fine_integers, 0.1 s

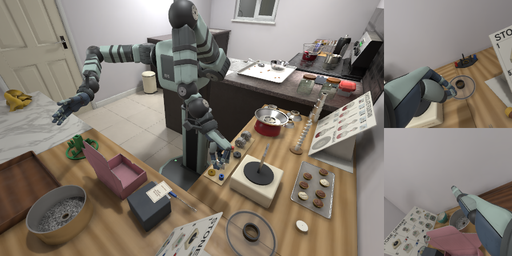R 564 -86 317, 22 97 -10, 97 -23 -11, 24, tips 47 87 62, 22 119 83, 4 128 86, -15 121 82. L 434 421 218, 45 15 -88, 18 -98 -8, 0, tips 13 -34 104, 14 -42 105, 6 -36 60, -8 -34 54. Base. Camera 810 564 651, -68 -44 -58, -55 83 2
56358,-8623,31679,-14960,-10728,-12375,2391,4705,8730,6220,2191,11913,8336,406,12849,8550,-1491,12140,8154,43359,42107,21836,-29253,-2291,-7107,0,1278,-3357,10436,1408,-4249,10509,570,-3644,6015,-832,-3373,5356,0,0,0

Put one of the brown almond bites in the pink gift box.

56346,-8615,31686,-14974,-10743,-12370,2401,4710,8733,6211,2225,12108,8058,414,12853,8544,-1499,12142,8148,43652,41974,21505,-29251,-2290,-7107,0,1278,-3557,10336,1408,-3949,10409,570,-3642,5843,-833,-3368,5225,15,-20,1
